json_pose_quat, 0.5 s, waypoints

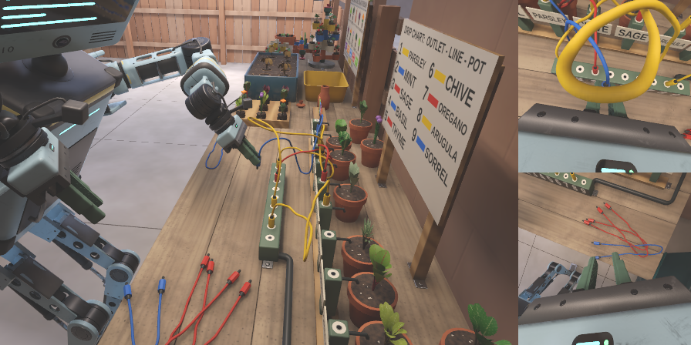R 403 -344 1066, 38 25 -89, 55 -83 1, 27. L 595 101 931, 65 2 -76, -3 -100 -5, 13. Base. Camera 691 -724 1370, -9 86 -50, 99 11 2
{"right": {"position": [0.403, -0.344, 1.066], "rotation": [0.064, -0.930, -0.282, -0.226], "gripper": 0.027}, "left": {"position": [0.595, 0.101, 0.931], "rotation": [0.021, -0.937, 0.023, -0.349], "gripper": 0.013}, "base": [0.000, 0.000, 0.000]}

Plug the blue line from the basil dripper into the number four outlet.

{"left": {"position": [0.645, 0.084, 0.897], "rotation": [-0.002, -0.925, 0.005, -0.379], "gripper": 0.000}}
